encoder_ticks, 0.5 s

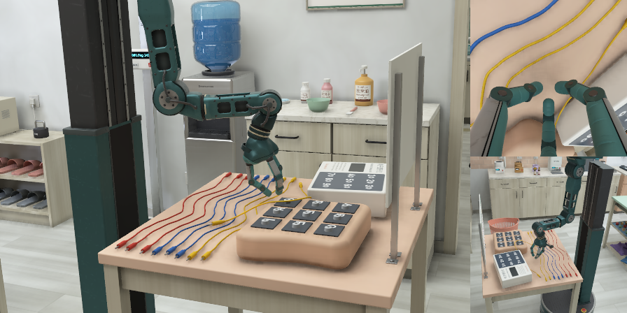R joints -19 -2 95 0 -114 0, 356 96 44, 31 10 -95, 89 31 32, 22, tips 0 -19 152, 17 10 152, -17 10 152. Torso joints 837. Base. Camera 912 -1449 552, -39 89 -24, 92 39 -4
1829,2023,3127,2047,753,2049,22,0,-19,152,17,10,152,-17,10,152,837,0,0,2048

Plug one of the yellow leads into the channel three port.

1917,2110,3008,2417,758,2385,22,0,-19,152,17,10,153,-16,9,152,837,0,0,2048
